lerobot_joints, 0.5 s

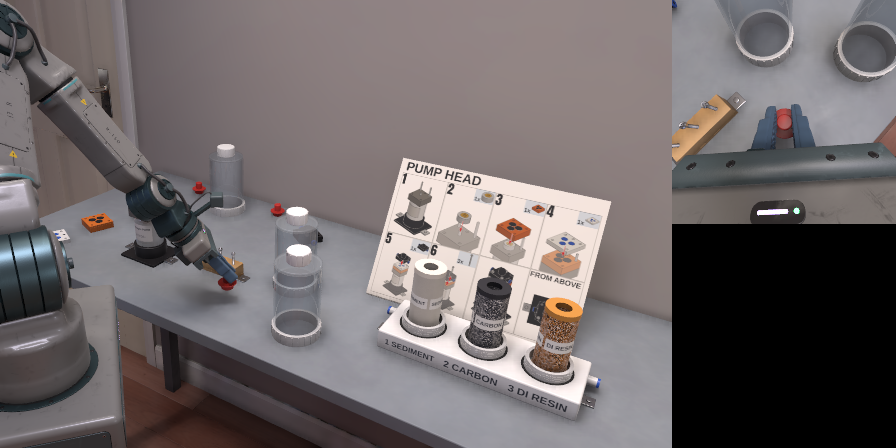R joints -101 45 -52 138 2 -7 63, 387 268 867, 61 -3 -79, -2 -100 2, 16. Torso joints 519. Base. Camera 200 -775 1497, 33 84 -44, 94 -34 6
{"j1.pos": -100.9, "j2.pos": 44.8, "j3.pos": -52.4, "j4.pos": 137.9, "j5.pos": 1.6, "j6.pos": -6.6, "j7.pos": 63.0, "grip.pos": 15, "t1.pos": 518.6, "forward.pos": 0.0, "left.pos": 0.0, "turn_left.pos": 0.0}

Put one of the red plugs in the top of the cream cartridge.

{"j1.pos": -99.4, "j2.pos": 29.7, "j3.pos": -63.5, "j4.pos": 134.4, "j5.pos": -6.8, "j6.pos": 3.7, "j7.pos": 52.6, "grip.pos": 0, "t1.pos": 518.6, "forward.pos": 0.2, "left.pos": 0.0, "turn_left.pos": 0.0}
